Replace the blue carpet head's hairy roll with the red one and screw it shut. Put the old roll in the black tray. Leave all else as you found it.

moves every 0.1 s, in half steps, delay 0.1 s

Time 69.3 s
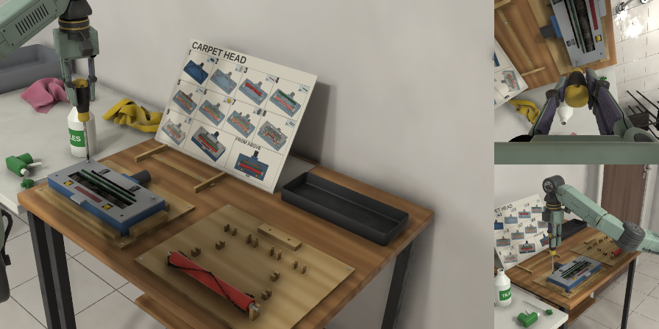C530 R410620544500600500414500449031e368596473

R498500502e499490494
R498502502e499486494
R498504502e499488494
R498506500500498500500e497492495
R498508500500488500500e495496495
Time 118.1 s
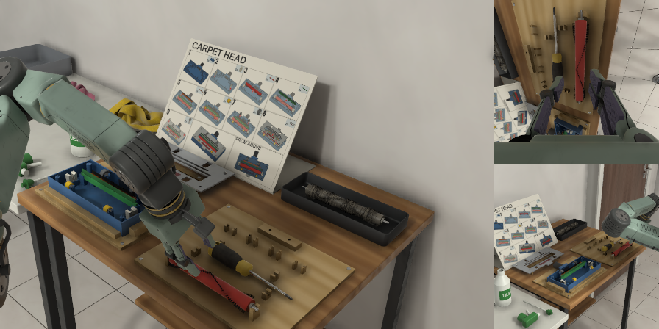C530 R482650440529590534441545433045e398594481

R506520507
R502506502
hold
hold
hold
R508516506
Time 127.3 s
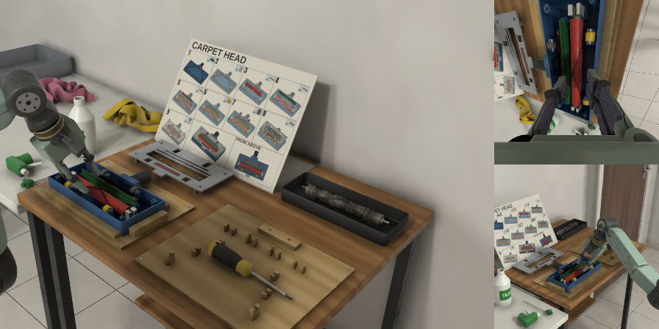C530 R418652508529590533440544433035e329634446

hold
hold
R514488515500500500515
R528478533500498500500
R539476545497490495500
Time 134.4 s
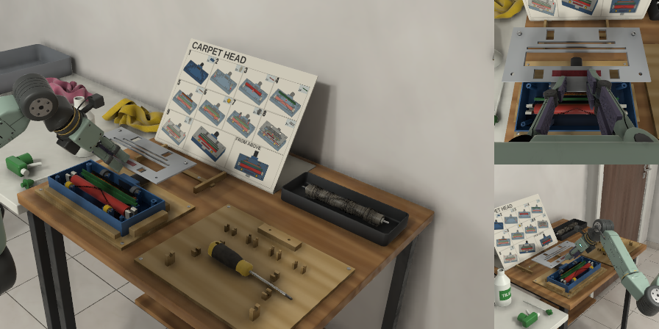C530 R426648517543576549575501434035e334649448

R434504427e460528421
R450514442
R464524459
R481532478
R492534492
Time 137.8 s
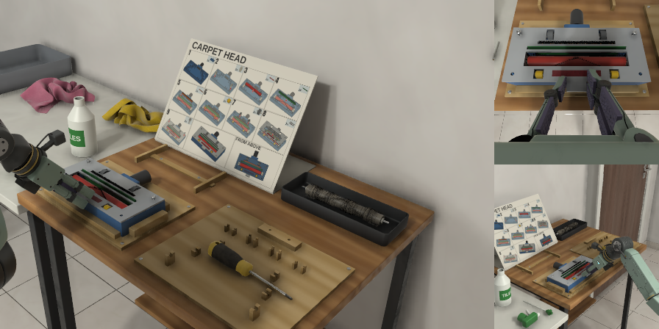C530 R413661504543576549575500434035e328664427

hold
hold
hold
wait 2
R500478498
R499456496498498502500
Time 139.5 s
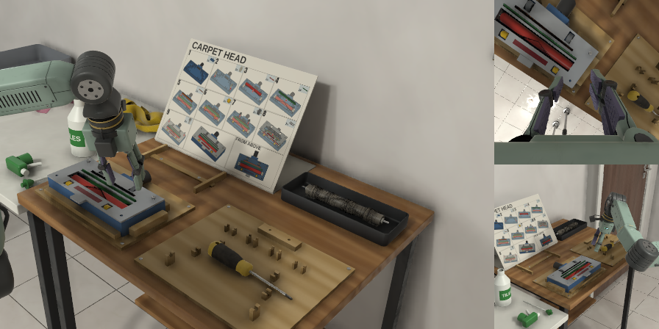C530 R446641489509596526600492496047e349606465

R615502447470438493500e619470555
R613502448470438493500e615488548
R608502451472440492500e604492536
R602502454474444494500
R591500459476452493500
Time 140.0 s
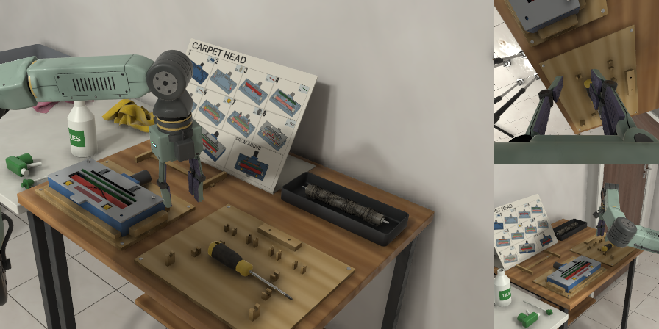C530 R478642474506600501583494556047e385595479

R576504464480460494500
R555522473485470495500
R541540481489480496500
R524546488495490497500
R511538495500496498500
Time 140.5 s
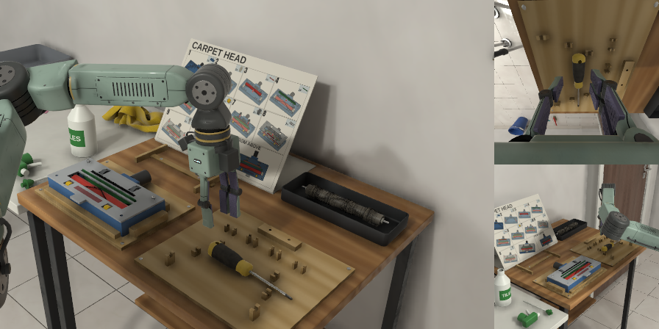C530 R492649467510599491566501575047e397597482

R503522497
R500508500
hold
R498500500
hold
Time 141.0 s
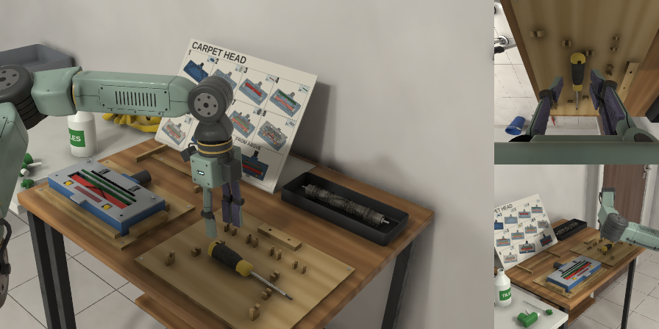C530 R493652467510599491566500575047e397598482

hold
hold
R506518499
R510538498
R511548495
R509548494e508528508
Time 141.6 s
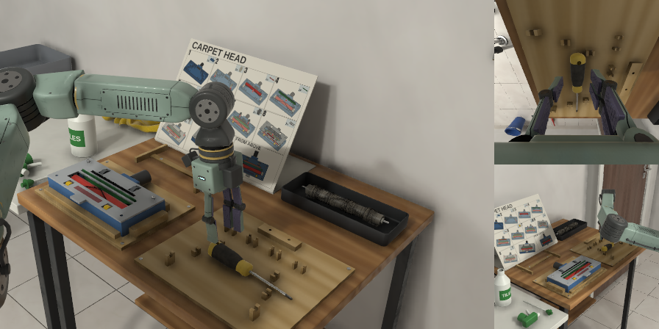C530 R494655467510599491566500575047e398600483

R507544494
R505540497
R503532497
R502524498
hold
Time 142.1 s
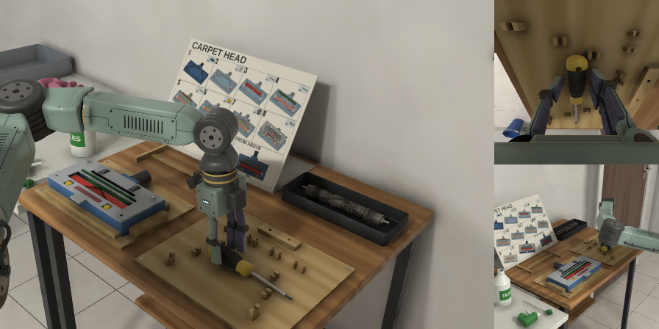C530 R495667465510599491566500575047e400605484

hold
hold
R498500500500500500460
R500500500500500500460
R500500500500500500460
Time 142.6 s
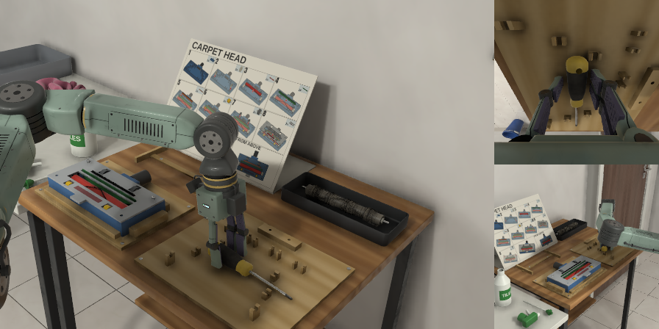C530 R495668465510599491566500575045e400606484

R500500500500500500460
R500500500500500500465
hold
hold
hold
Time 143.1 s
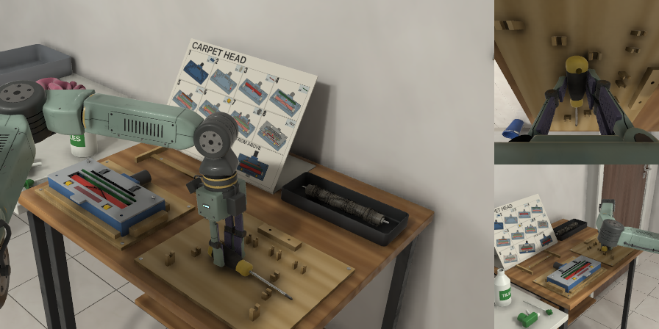C530 R495668465510599491566500575033e400606484

R500490500
R500470500
R500448502
R500432502
R500434500
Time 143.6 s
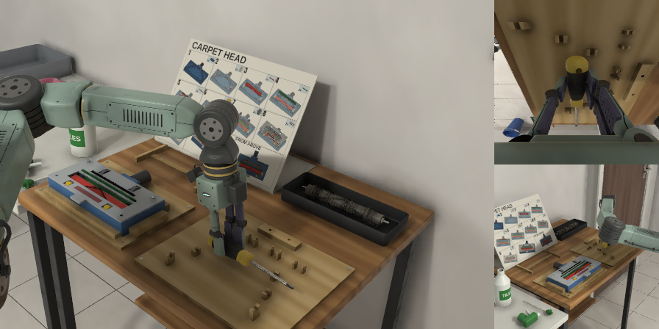C530 R495658466510599491566500575032e400601483

R500446500
R500468498
hold
hold
R500500500
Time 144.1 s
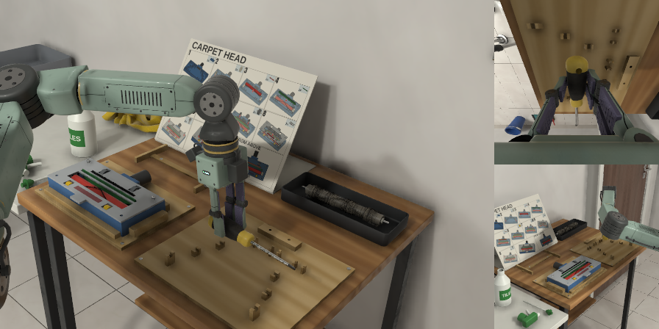C530 R495651465510599491566500575032e400597482

hold
R498496500502504500500
R496492501504510501500
R492486502511516502500
R490480502515522503500
R486474503520530506500
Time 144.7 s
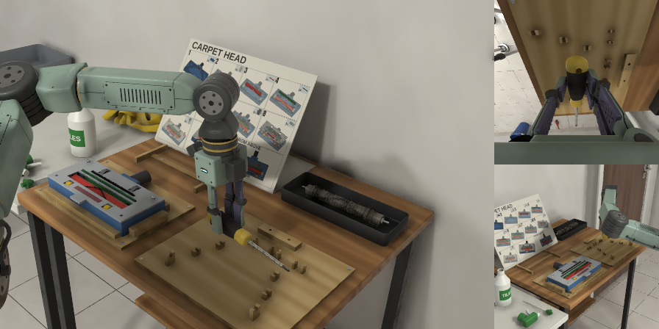C530 R494649466509600496572497569032e400596481

R482468502524538507500e505482493
R480464502530544507500e506500501
R478458503535550509500e502494498
R476454503537554508500e493476489
R476452503537556510500e482468486
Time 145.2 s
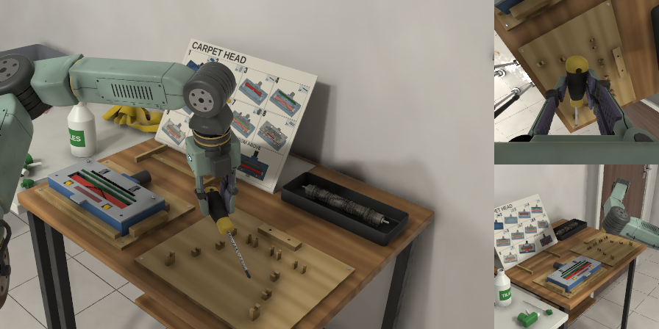C530 R489639466505598520594488533032e400592480

R474450504537556510500
R476450503537556510500
R473452508538558506500
R471456517537558502500
R468464530534558494500
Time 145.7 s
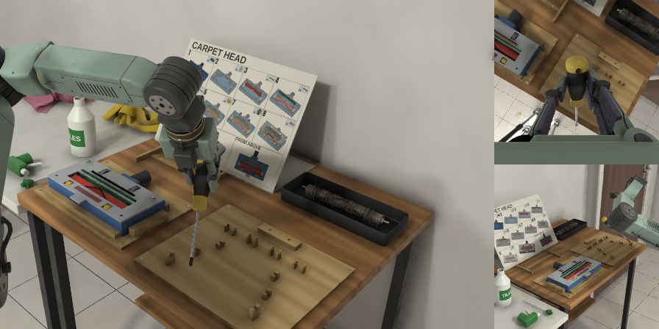C530 R481625469520584550596494471032e388586476

R465474543527556484500
R460482552521556477500e354618488
R456484559520556471500e354652471
R456484561518554469500e378674460
R455486563520556469500
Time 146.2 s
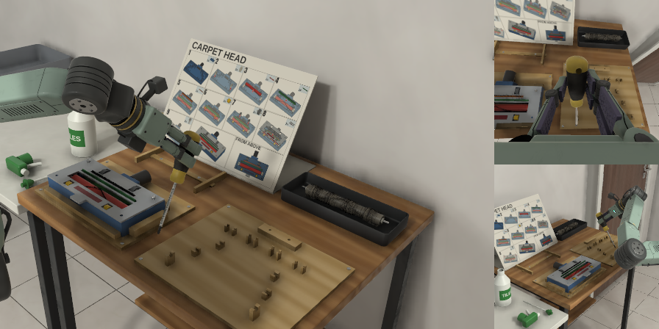C530 R472619481558567547571488430032e359609473

R454486562520554469500
R454486562520554469500
R456486559518554469500
R457486557518552471500
R462488550517546474500
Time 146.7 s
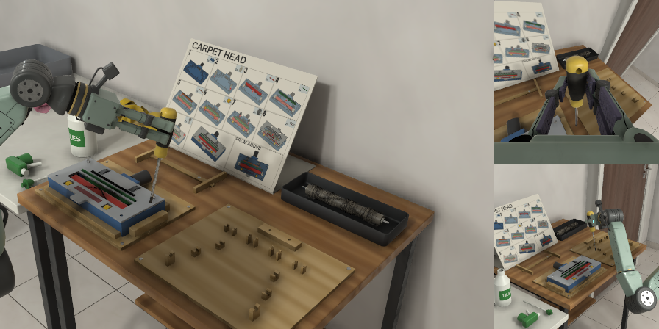C530 R459616497590539518524489404032e346654460

R468490542516538478500
R475492534513532483500
R481496525510524488500
R487506517506518490500
R492516510505512495500
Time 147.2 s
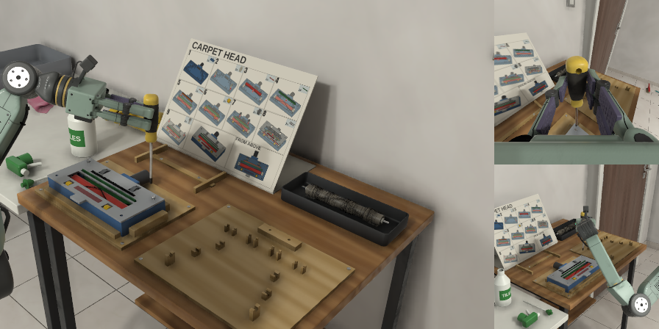C530 R452614507597522492493498400032e355666461

R495524507
R498528502
R500522500500500500500
hold
hold
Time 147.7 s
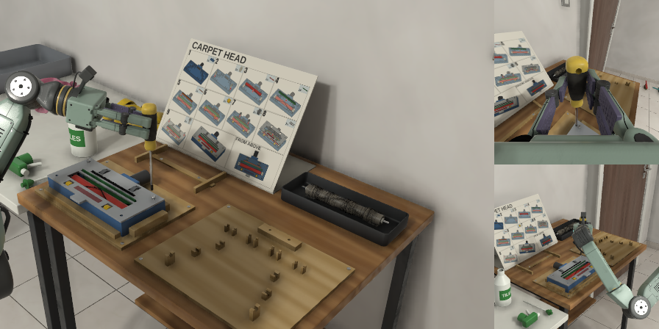C530 R451620508597520489489500401032e357671460

hold
hold
hold
R503502495500500500505
R504504491
R506506488
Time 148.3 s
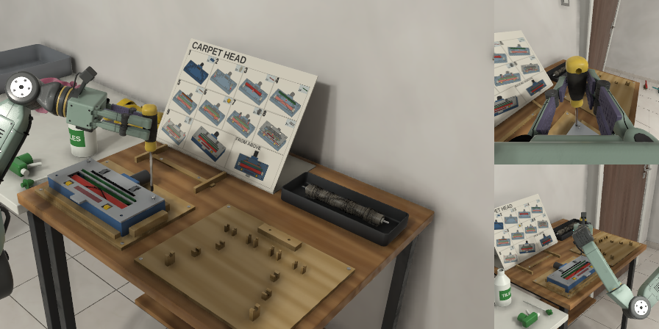C530 R451620507597520489489500401033e357671460

R504506491
R501508496
R500510498
R500512500
R502512500
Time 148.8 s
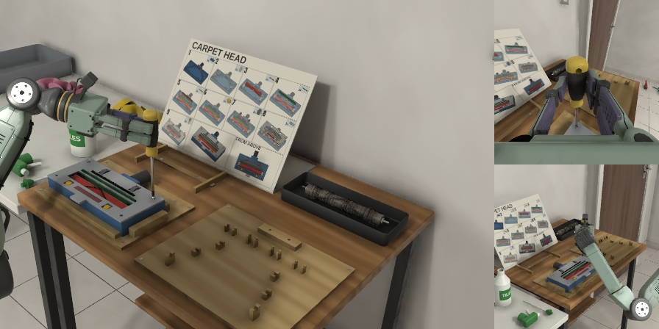C530 R452622506597520489489500401033e357673458

R500508500499500506500
R502508500502500516500
R502506500502500528500
R502506500503500538500
R502506500502502545500
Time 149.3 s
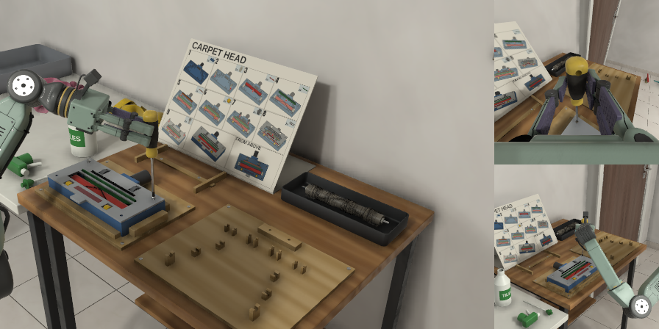C530 R452622506594531490489501401033e356669460

R502506500502500545500
R502506500502500545500
R502506500504500544500
R502504500502500547500
R502504500502500545500
